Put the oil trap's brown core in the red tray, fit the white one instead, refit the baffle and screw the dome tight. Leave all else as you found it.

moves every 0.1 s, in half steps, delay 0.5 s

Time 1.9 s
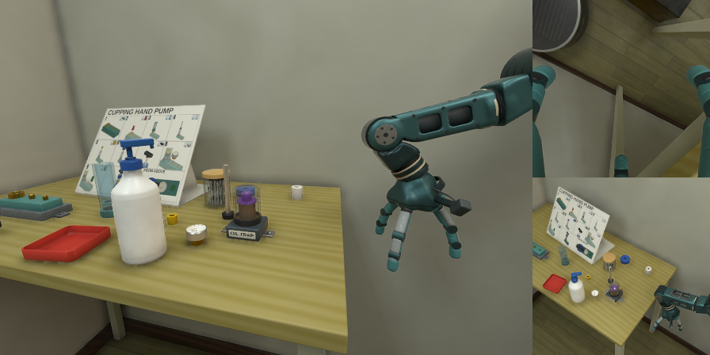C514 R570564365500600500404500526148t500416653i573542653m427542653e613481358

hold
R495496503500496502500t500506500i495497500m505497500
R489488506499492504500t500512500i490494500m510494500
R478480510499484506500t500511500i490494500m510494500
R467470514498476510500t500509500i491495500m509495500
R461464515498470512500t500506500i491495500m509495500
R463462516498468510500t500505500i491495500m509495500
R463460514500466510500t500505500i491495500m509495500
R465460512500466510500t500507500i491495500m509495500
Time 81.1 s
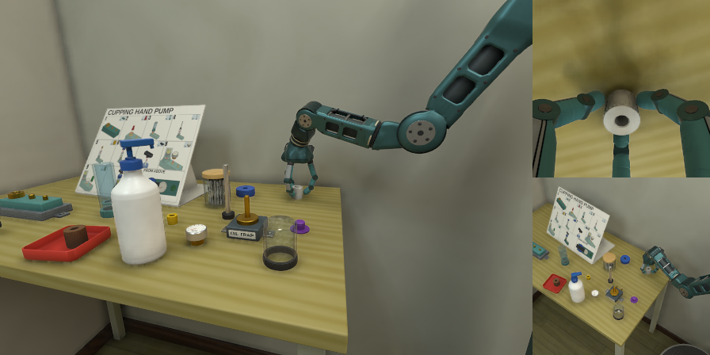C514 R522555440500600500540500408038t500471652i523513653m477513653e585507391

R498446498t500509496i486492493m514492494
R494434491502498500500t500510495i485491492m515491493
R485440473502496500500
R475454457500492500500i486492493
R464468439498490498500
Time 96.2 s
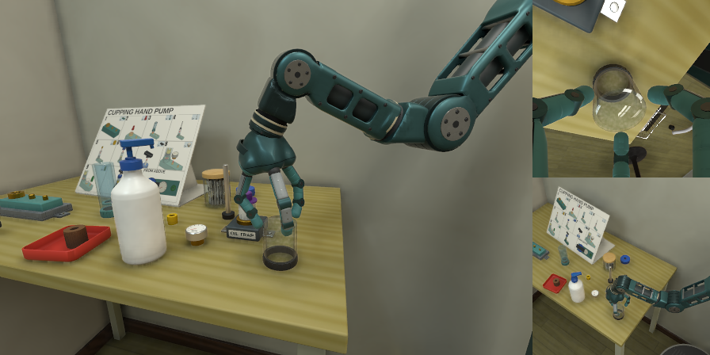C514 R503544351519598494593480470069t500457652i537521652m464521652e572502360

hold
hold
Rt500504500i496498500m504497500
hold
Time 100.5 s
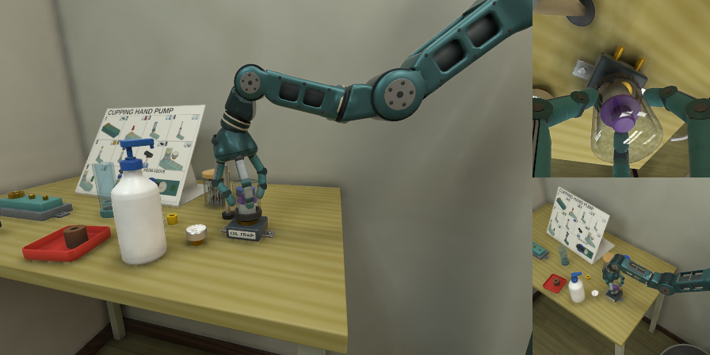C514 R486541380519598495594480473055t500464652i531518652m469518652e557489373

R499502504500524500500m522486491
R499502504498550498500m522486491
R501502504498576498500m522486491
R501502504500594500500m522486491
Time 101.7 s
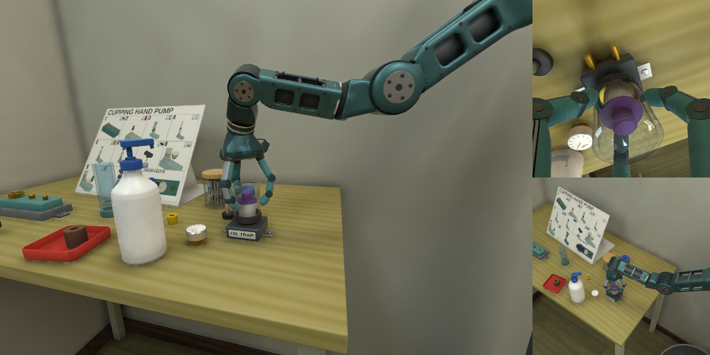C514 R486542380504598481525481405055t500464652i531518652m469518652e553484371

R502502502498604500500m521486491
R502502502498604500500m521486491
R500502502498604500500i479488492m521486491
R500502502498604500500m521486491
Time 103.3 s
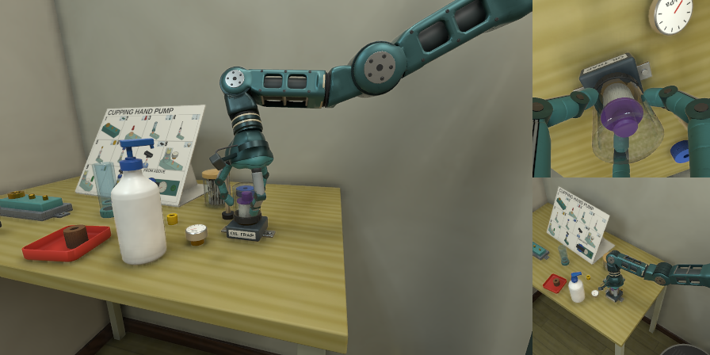C514 R487542379493598519466480592055t500464652i531518652m469518652e550478377

R497504504502604500500m521486491
R497504506502602500500m521486491
R499502504500584500500m521486491
R499502504500562500500m521485491
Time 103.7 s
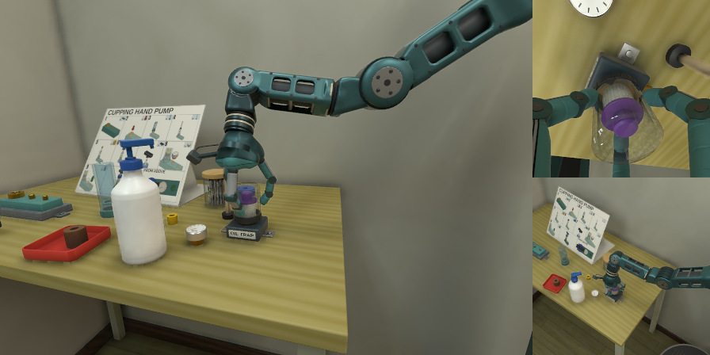C514 R486542379510598517549480585055t500464652i531518652m469518652e555485377

R497502504502534500500m521486491
R500502502502512500500m521485491
Rm521485491
Rm521485491
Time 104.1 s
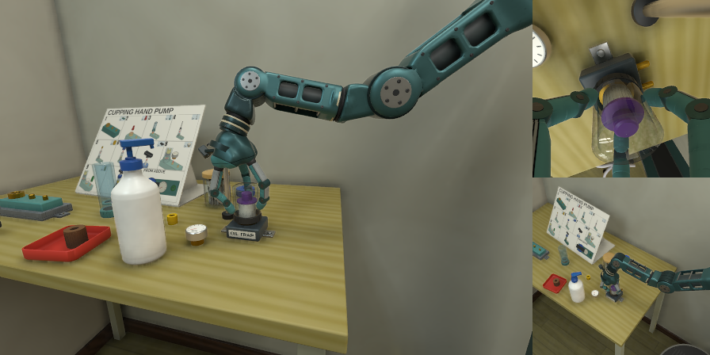C514 R486543380519598505594480527055t500464652i531518652m469518652e557488375

Rt500513497i485491495m516489494
Rt500504499i495497499m506496499
Rt500499500i501500500m499500500
Rt500499500
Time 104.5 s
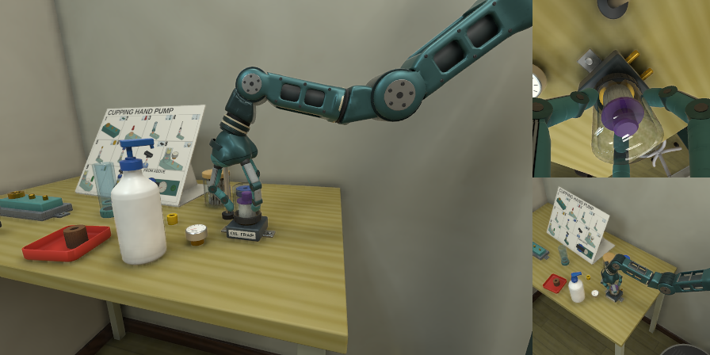C514 R486543380519598501598481506055t500464652i531518652m469518652e558489374

R499504504t500498500i501501500m499501500
Rt500498500i502501500m499501500
R500502502500494500500t500497500i503502500m498501500
R500500500500474500500i502501500
R500500500500450500500t500499500
R500498498500424500500i501501500m498501500
R500498498500406500500m499501500
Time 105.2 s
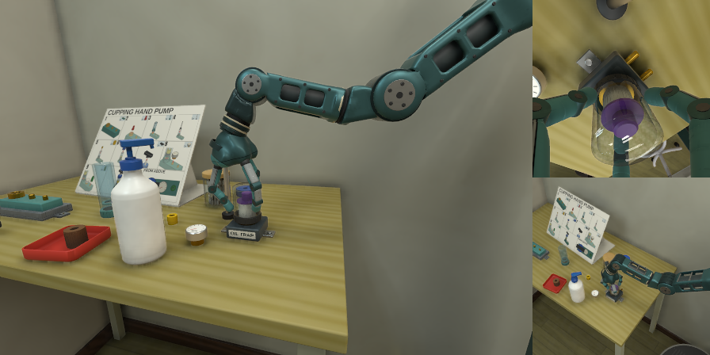C514 R486543380519598501598480506060t500461652i532519652m466519653e558489374

R500498498500398500500t500499501
R502500498500396500500
R502500498500394500500i501501501
R502500500498396500500
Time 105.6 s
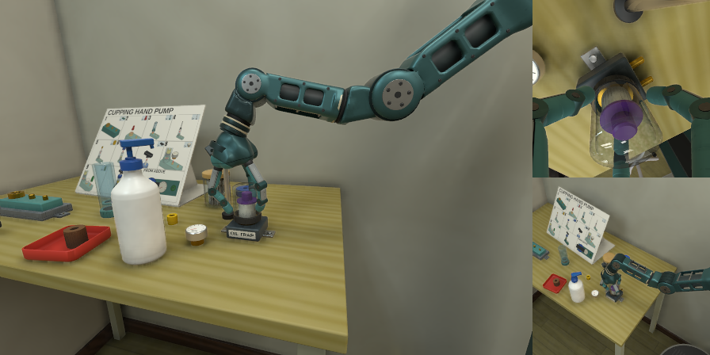C514 R486543380518598508589480540064t500459652i534520652m465520653e557488375

R502500500498396500500
R502500500500396500500
R502500500500396500500
R502498502500396500500
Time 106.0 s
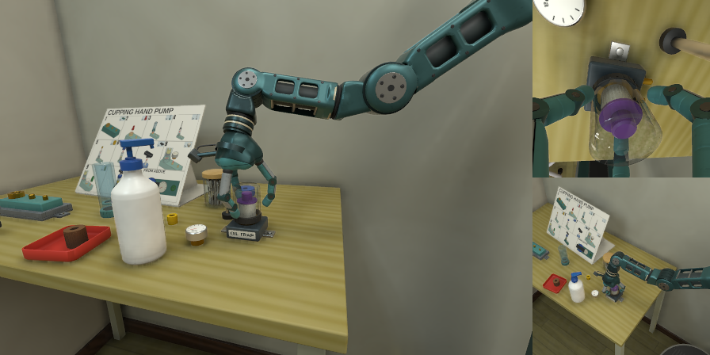C514 R486543380507598519535479591066t500458653i535520652m464521653e554484377

R502498502500396500500
R500500500500396500500
R500500500500396500500
R500498502500396500500
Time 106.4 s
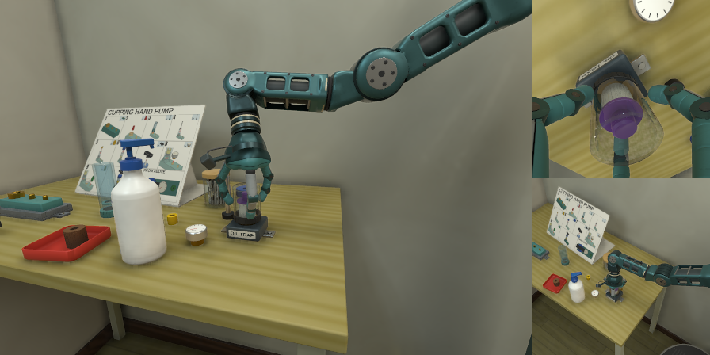C514 R487543380493598519469480593067t500458653i536521653m464521653e551479377

R502500502500396500500
R500500500502396500500
R500500500502396500500
R498500502500396500500
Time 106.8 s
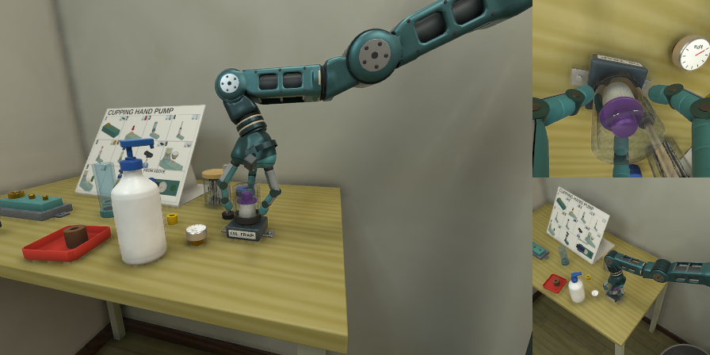C514 R486543380481598507408480534067t500458653i536521653m464521653e546471376

R500500502500396500500
R498500500500396500500
R498500500502396500500
R498500500502396500500
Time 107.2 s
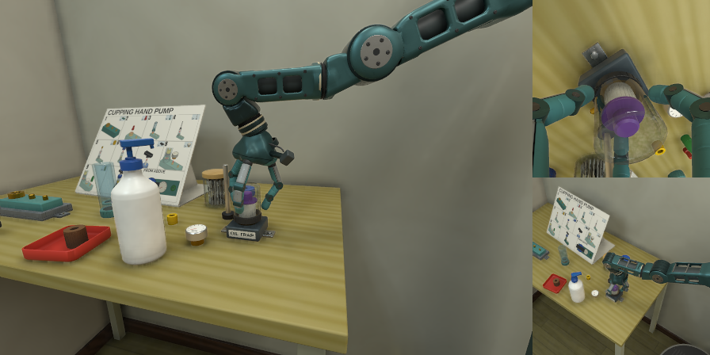C514 R486543380481598493408480467067t500458653i536521653m464521653e546471374

R500500498500396500500
R498500500500396500500
R498500500500396500500
R500500500500396500500
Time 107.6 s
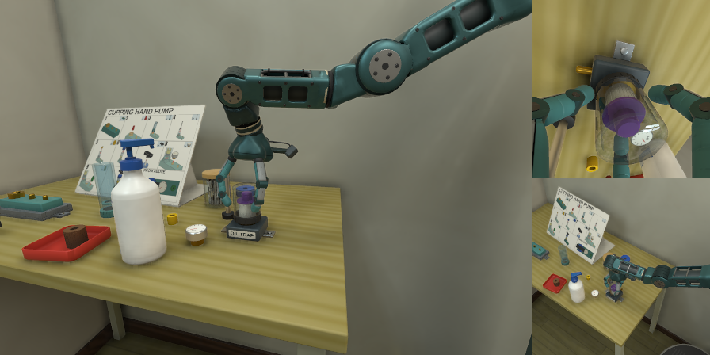C514 R486543380491598481458479412067t500458653i536521653m464521653e549477372

R500500498500396502500
R498502498500400502500
R498500500500416500500
R500500500500438500500
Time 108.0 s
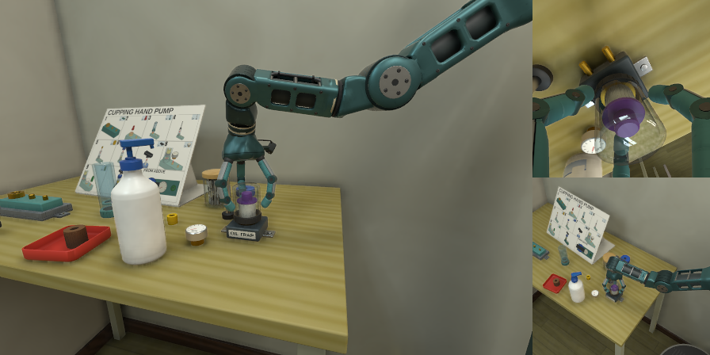C514 R486543380509598482543480412067t500458653i536521653m464521653e554485372

R500500500500466502500
R502500502500488500500
hold
hold
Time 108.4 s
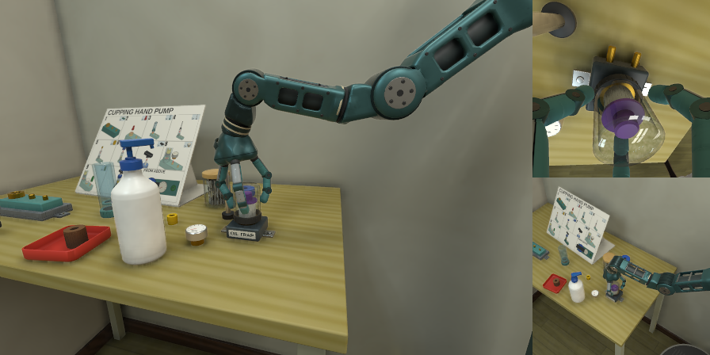C514 R486543380519598492591480463067t500458653i536521653m464521653e557488373

Rt500504500i497498500m503498500
Rt500506500i495497500m505497500
hold
Rt500506500i495497500m500500499
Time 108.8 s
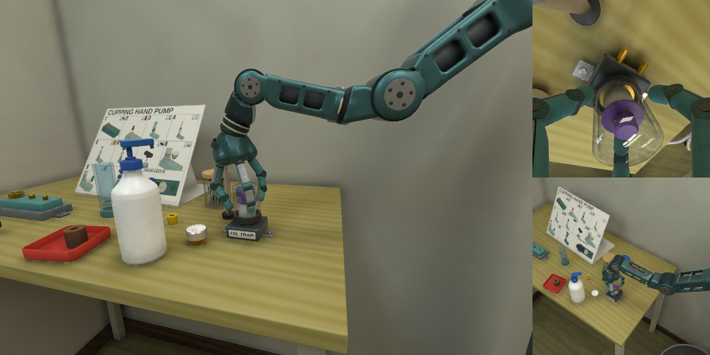C514 R486543380519598495595480478067t500458653i536521653m464521653e557489374

R500500500500502500500t500501500i495497500
R500500500500506500500i495497500
R500500500500524500500t500508497i492495497m510494498
R500500500500548500500t500515495i484491494m519489495
R502500502500576500500t500521493i478487490m525485491
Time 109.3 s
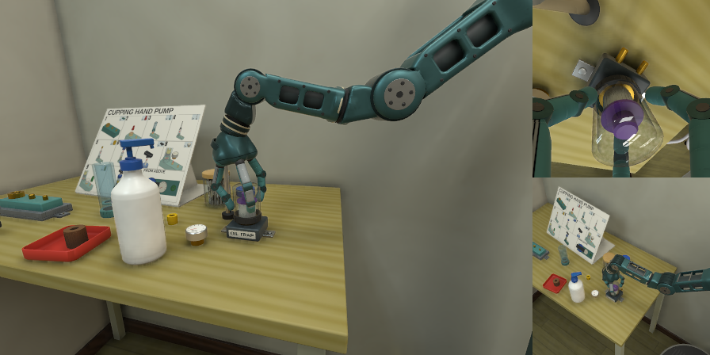C514 R486543380519598495595480477059t500462653i532519653m466520653e557489374

R502500502500596500500
R502500502500602500500t500519494
R502500502500604500500
R500500502500604500500
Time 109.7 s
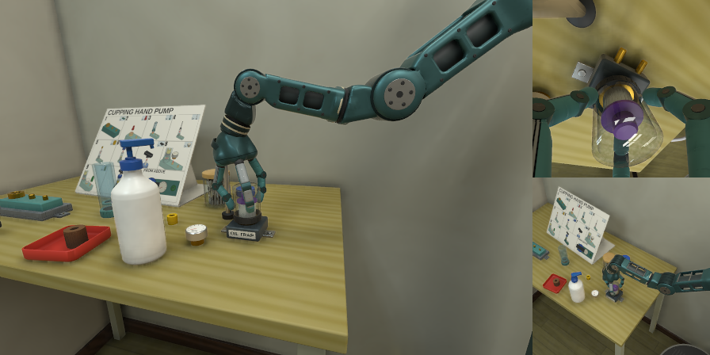C514 R486543380519598493591480465057t500464653i530517653m466520652e557488373

R500498502500606498500
R500498502500606498500
R498500502500604500500
R498498502500604500500
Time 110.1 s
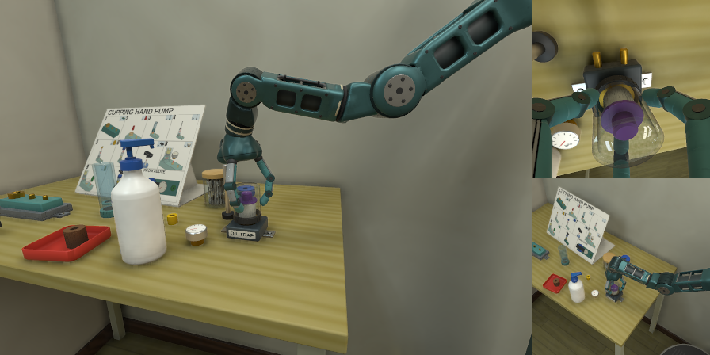C514 R487543380509598482547480414055t500465652i529517652m467519652e555486372

R498498502498606500500
R498500502498606500500
R497498504500606500500
R497498504500604502500
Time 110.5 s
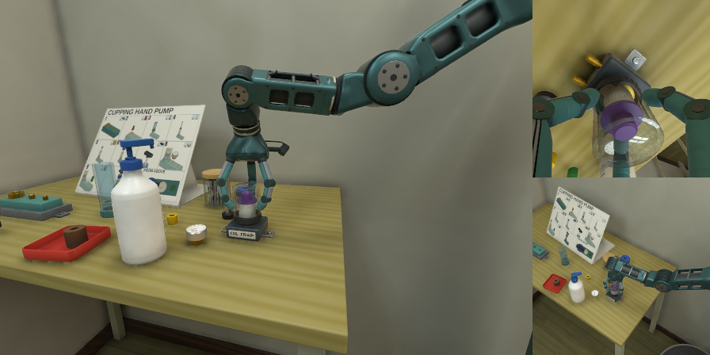C514 R487543380494598481471480406055t500465652i530517652m467519652e551480372

R497498504498606502500
R497498504498606502500
R497500506498606500500
R497498506498606502500
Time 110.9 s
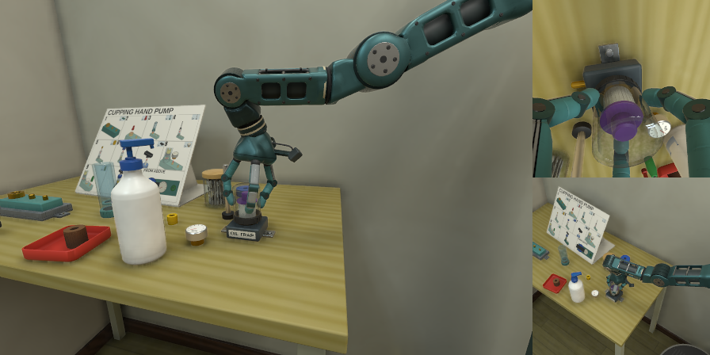C514 R487543379483598489418480446055t500465652i530517652m467519652e547474373

R499498506500606502500
R499498506500606502500
R499500506498606502500
R499498506498606502500
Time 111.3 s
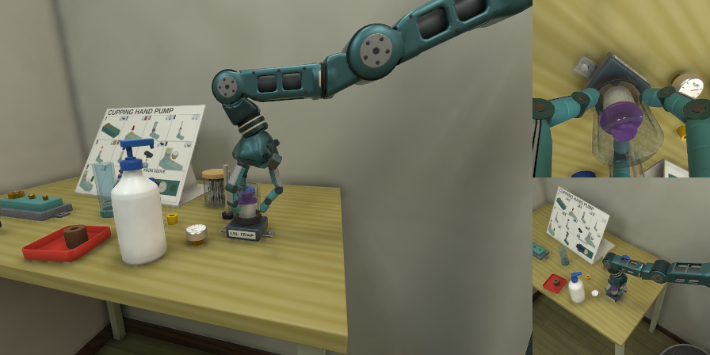C514 R487543379481598507407480530055t500465652i530517652m467519652e546471375

R499498506500606502500
R501500506500606502500
R501498506500606502500
R501498506500606500500
